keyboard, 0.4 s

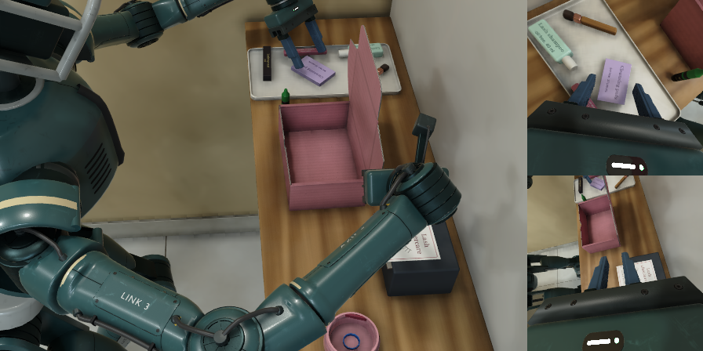R 190 785 678, -5 70 71, 100 0 6, 24. L 101 962 1197, 44 80 -41, -68 0 -74, 67. Base. Camera 1007, 0 75 66, 100 0 0

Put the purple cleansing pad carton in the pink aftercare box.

L> d5 f21 s5 e1 x3
